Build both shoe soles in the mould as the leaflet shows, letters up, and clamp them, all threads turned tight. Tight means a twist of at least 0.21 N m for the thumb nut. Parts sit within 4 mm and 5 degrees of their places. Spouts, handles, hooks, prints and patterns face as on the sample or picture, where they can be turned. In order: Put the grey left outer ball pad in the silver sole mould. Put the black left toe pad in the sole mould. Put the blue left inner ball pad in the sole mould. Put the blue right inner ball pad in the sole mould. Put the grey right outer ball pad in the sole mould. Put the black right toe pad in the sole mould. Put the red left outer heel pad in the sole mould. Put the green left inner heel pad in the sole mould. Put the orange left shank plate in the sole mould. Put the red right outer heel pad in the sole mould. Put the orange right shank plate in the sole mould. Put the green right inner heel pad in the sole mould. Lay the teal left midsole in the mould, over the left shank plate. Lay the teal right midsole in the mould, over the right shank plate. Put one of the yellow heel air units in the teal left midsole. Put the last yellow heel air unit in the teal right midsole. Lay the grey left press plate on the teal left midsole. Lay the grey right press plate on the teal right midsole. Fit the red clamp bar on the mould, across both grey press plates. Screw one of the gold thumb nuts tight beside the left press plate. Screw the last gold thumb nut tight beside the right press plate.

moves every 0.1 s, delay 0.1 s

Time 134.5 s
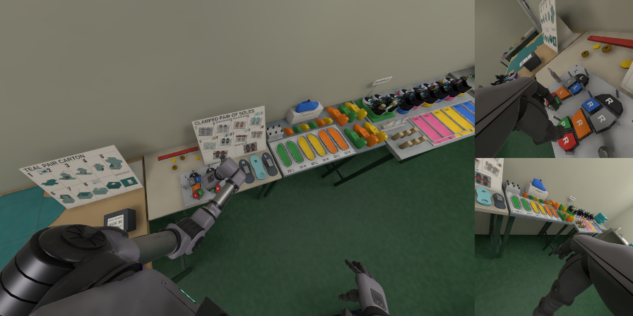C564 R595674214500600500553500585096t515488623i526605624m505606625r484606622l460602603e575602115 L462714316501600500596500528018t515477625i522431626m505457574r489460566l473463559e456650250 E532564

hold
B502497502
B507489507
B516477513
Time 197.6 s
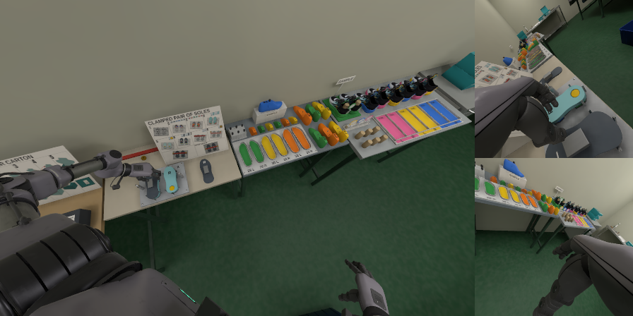C564 R595675215500600500553500585096t515488623i526605624m505606625r484606622l460602603e576602116 L384709322499600500405499470042t515482624i523425625m505425625r489460566l473462559e359596270 E532564

L549498516
L551500517
L551500517
L549501517501499500500
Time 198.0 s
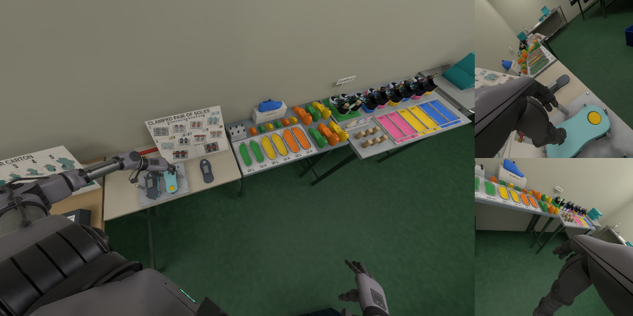C564 R595675215500600500553500585096t515488623i526605624m505606625r484606622l460602603e576602116 L401707328500600499404500471042t515482624i523425625m505425625r489460566l473462559e362604267 E532564

L549503517
L548508516
L547513516
L546519516
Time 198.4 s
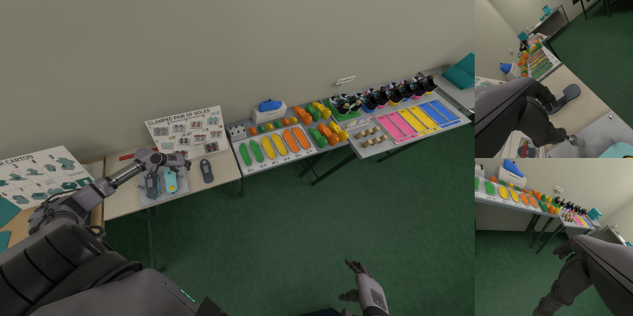C564 R596675215500600500553500585096t515488623i526605624m505606625r484606622l460602603e576602116 L424709335500600500405500470042t515482624i523425625m505425625r489460566l473462559e374624263 E532564

L544525515
L540528514
L535529512500499500500
L526525508
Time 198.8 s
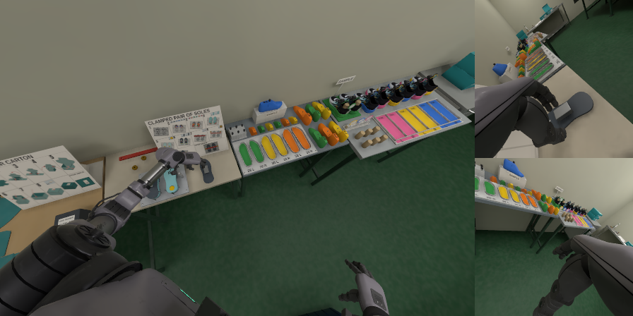C564 R596675215500600500553500585096t515488623i526605624m505606625r484606622l460602603e576602116 L442718342500600500405500470042t515482624i523425625m505425625r489460566l473462559e396641265 E532564

L514518504
L505511502
hold
L500501500
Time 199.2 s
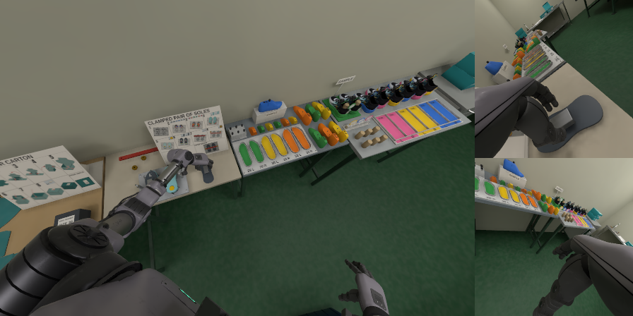C564 R595675215500600500553500585096t515488623i526605624m505606625r484606622l460602603e576602116 L449726344500600499405500469042t515482624i523425625m505425625r489460566l473462559e408645268 E532564

hold
hold
hold
L500509500t500496500i500503500m500504500
L500517500501501500500t500495500i500505500m500505500
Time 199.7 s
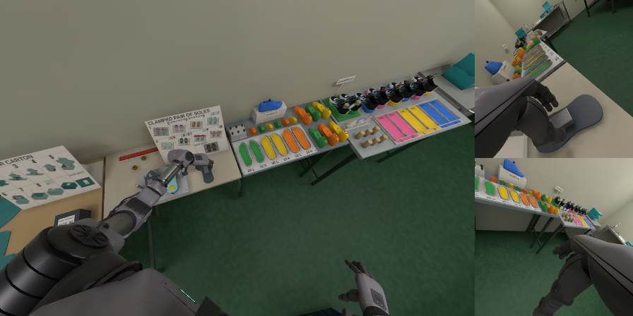C564 R596675215500600500553500585096t515488623i526605624m505606625r484606622l460602603e576602116 L449726344500600500405500469042t515482624i523425625m505425625r489460566l473462559e408645267 E532564

L501515500t500495500m500505500
L500507500t500495500i500505500m500505500
Lt500496500i500505500m500505500
Lt500496500i500505500m500505500
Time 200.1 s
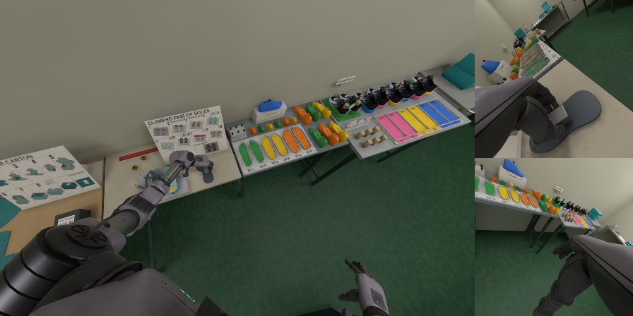C564 R596675215500600500553500585096t515488623i526605624m505606625r484606622l460602603e576602116 L449732344500600501405500470031t515476624i523430625m505431626r489460566l473462559e411646269 E532564

Lt500495500i500505500m500501500
Lt500499500i500501500m500501500
Lt500495499i500502500m500503499
Lt501491498i500504499m500506498r500499498l500500498
L500499500t501488496i500506498m500507497r500500497
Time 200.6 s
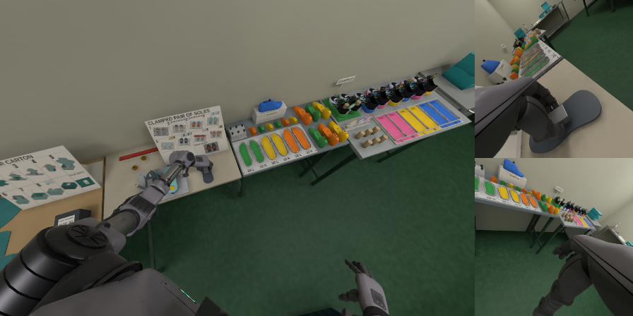C564 R596675215500600500553500585096t515488623i526605624m505606625r484606622l460602603e576602116 L449732344500600501405500470025t515474625i522434626m505434626r489460566l473462559e411646269 E532564

L500495500t501488497r500500497l500500497
L500489500t501487497i499507498m500507498r500500497
L499479500r500500497l500500498
L496470500r500500497l500500498
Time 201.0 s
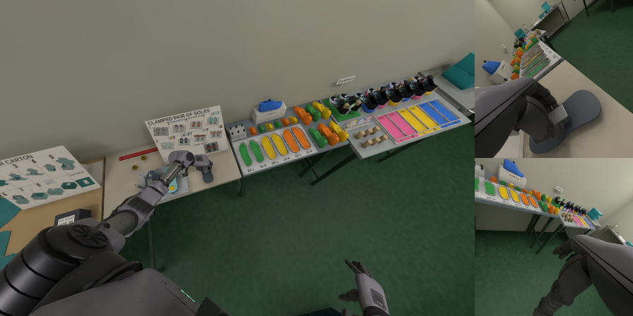C564 R596675215500600500553500585096t515488623i526605624m505606625r484606622l460602603e576602116 L449729344500600501405500470023t515473624i522434625m505435625r489460562l473462556e410645268 E532564

L488464497
L479461494r500499497l500499498
L469464490
L463468488r500499498l500499498
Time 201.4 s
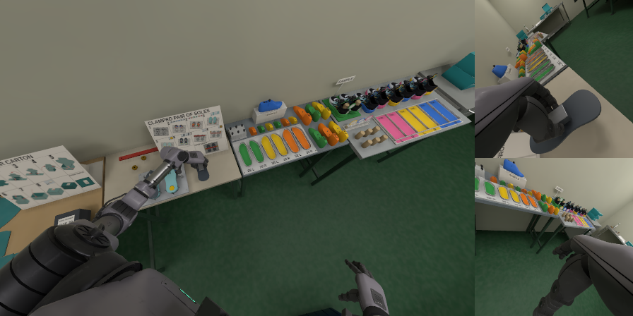C564 R596675215500600500553500585096t515488623i526605624m505606625r484606622l460602603e576602116 L443714342500600501405500470023t515473625i522434625m505435626r488459558l473462554e398642265 E532564

L458475486499499500500
L455481485r500499499l500499498
L453489485
L452494485
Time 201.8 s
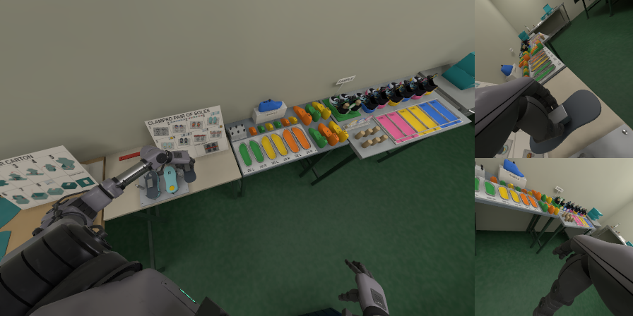C564 R595675215500600500553500585096t515488623i526605624m505606625r484606622l460602603e576602116 L428706337500600501405500469023t515473625i522434625m505435626r488458557l472461552e375625263 E532564

L453498485
L455499485
L460501487
L465504489
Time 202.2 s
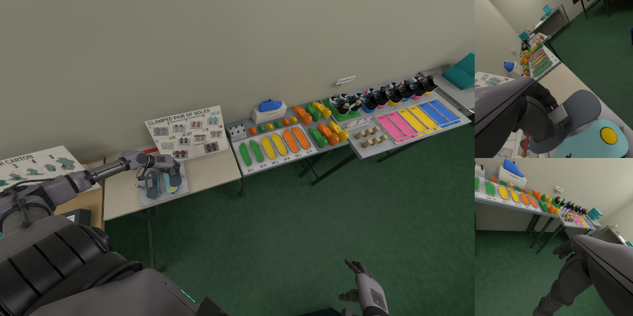C564 R595675215500600500553500585096t515488623i526605624m505606625r484606622l460602603e576602116 L409704331500600501405500469023t515473625i522434625m505435626r488458556l472460551e362605267 E532564

L475510492
L484515495
L494521498
L498523499
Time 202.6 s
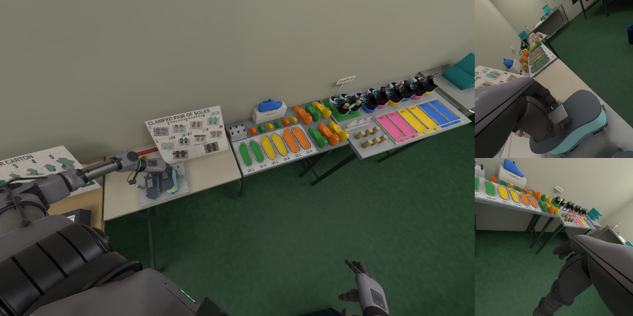C564 R596675215500600500553500585096t515488623i526605624m505606625r484606622l460602603e576602116 L398709327500600500405500469023t515473625i522435625m505435626r488458556l472460551e361601268 E532564

L500519499
L500513500
L500506501
L500503500
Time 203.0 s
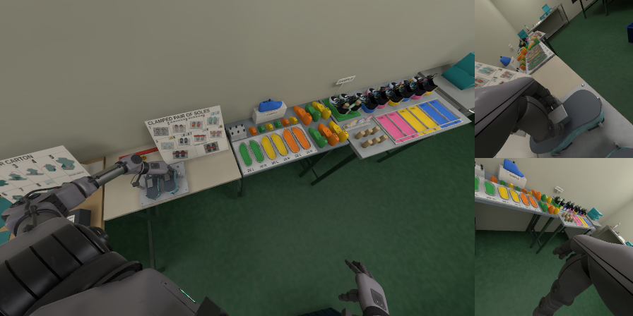C564 R596675215500600500553500585096t515488623i526605624m505606625r484606622l460602603e576602116 L398717327500600500405500469023t515473625i522435625m505435626r488458556l472460551e365612264 E532564

hold
hold
hold
L501503501
L502507501500501500500
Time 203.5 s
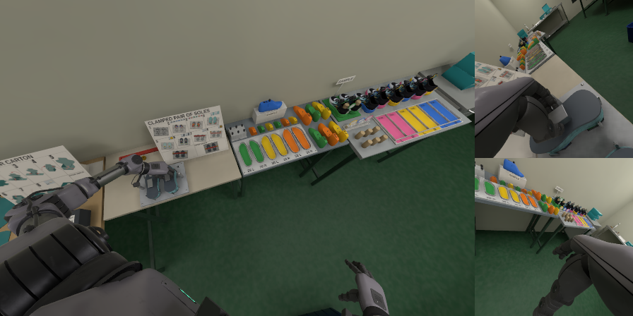C564 R596675215500600500553500585096t515488623i526605624m505606625r484606622l460602603e576602116 L398717327500600500405500469023t515473625i522435625m505435626r488458556l472460551e366614263 E532564

L502509500
L501508500
L499506500
L500503501
